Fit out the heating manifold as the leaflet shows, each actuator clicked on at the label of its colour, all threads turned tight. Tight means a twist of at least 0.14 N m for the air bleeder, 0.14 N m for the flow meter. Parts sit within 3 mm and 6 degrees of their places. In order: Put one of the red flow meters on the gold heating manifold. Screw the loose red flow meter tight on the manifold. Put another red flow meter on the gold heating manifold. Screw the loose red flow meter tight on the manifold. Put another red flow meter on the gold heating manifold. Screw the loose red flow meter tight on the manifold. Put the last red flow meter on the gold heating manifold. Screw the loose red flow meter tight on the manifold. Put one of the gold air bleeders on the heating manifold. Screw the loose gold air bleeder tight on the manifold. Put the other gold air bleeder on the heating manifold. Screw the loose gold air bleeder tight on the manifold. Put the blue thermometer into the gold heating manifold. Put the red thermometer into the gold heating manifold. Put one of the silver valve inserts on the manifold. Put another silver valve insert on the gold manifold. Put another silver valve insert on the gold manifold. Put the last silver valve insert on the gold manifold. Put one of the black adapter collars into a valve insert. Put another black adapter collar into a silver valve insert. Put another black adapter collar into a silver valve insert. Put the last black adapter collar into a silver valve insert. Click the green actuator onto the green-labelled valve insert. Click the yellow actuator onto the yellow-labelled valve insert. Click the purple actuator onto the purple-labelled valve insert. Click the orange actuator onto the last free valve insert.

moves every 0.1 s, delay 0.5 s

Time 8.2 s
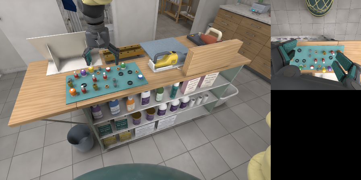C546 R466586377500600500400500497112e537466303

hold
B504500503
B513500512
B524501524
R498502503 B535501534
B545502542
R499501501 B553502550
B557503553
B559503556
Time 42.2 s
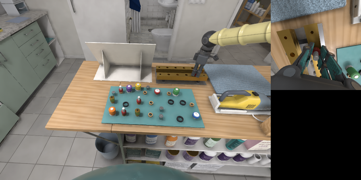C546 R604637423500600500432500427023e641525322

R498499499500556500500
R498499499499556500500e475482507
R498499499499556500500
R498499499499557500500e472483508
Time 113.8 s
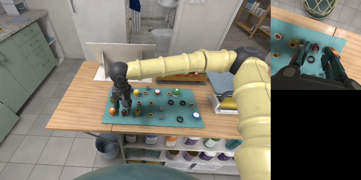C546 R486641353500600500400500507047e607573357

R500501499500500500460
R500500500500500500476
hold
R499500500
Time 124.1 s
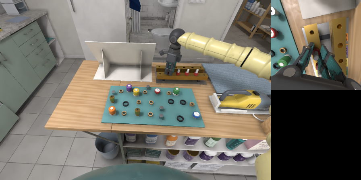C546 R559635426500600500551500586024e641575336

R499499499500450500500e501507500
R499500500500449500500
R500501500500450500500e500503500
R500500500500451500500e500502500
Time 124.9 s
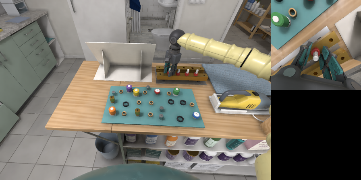C546 R559636426499600500430500571034e641576336

R500500499500450500500e501502500
R500499500500450500500
R499500500500450500500e499500501
R499499500500450500500e499502501
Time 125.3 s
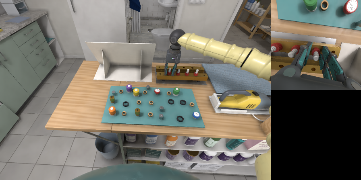C546 R559636426499600500400499503034e641576336

R499500499500450500500
R500500499500451500500e501501500
R500499500500450500500
R500500500500450500500e500499500
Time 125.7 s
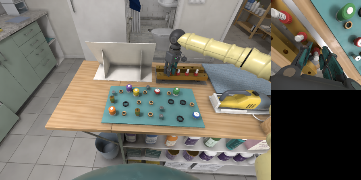C546 R559636426499600500426499433034e641576336

R499499500500450500500e500501500
R499500500500450500500e500502500
R499499500500452500500
R499500500500465500500e501500499
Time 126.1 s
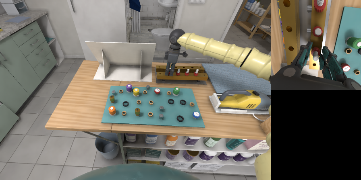C546 R559636426500600499493499400034e641576336

R500499500500479500466
R500500499500491500500
R500499500500503500500
R499500499500523500500e501502500
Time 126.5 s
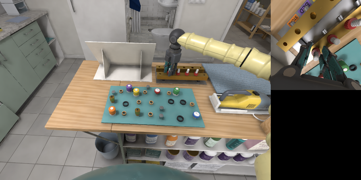C546 R559636426500600500564500423034e640575337

R499500499500542500500
R499500499500549500500e501502500
R499500499500550500500
R499500500500550500500e500500500
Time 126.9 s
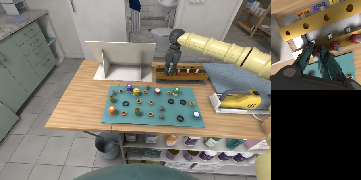C546 R559635426500600500575500434024e640575337

R499500500500549500500e500500500
R499500500500549500500e500501500
R499500500500549499500e500501500
R499500500500549499500
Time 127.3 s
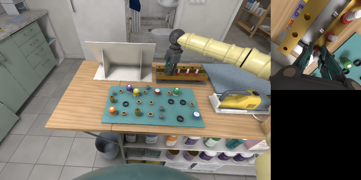C546 R559636426500600500516500401023e641576336

R499500500500549500500e501501500
R499500500501550500500
R499500500500550500500e500499500
R499500500500549500500e500500500
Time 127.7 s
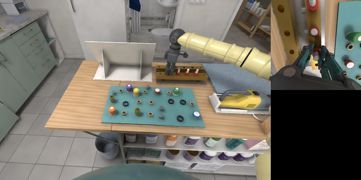C546 R559635426500600500444500417023e641576336

R499500500500549499500e500502500
R499500500500550499500
R499500500500549499500e500500500
R499500500500549499500
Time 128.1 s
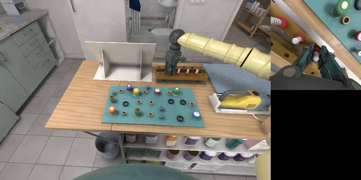C546 R559636426499600500402499478023e641576336

R499500500500549499500e500501500
R499500500500549499500
R499500500500549500500e501500499
R499500500500549500500e500500500
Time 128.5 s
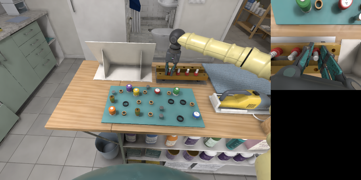C546 R559636426499600500414500551023e641576336

R499500500500550500500e500500500
R499500500500550500500e500500500
R499500500500546500500
R499500500500528500500e500500500
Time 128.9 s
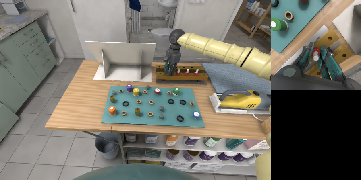C546 R559635426500600500472500596023e641575336

hold
R499500500500501500500
hold
R499500500500500500510
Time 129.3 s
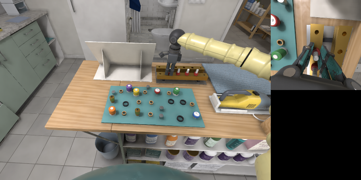C546 R559636426500600500544500590023e641575336

R499500500500498500500
R500499500500493500500
R500499499500476500500e501502500
R500499499500459500500
